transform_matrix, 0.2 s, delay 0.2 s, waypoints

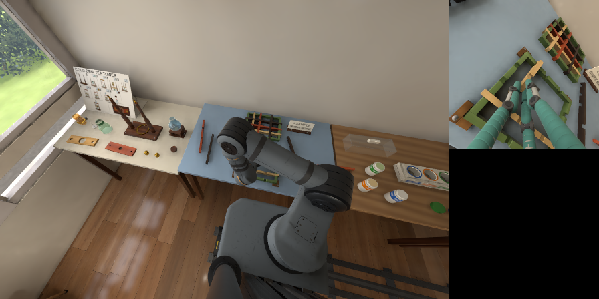R 459 155 35, 66 -1 -75, 75 -1 66, 14. Base. Camera 6 184 876, 50 11 -86, 22 -98 0
matrix: 0.011 0.753 0.658 0.459 1.000 -0.007 -0.009 0.155 -0.002 0.658 -0.753 0.035; gripper: 0.014
base: 0.000 0.000 0.000

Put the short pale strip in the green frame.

matrix: 0.011 0.754 0.657 0.459 1.000 -0.007 -0.009 0.155 -0.002 0.657 -0.754 0.026; gripper: 0.000
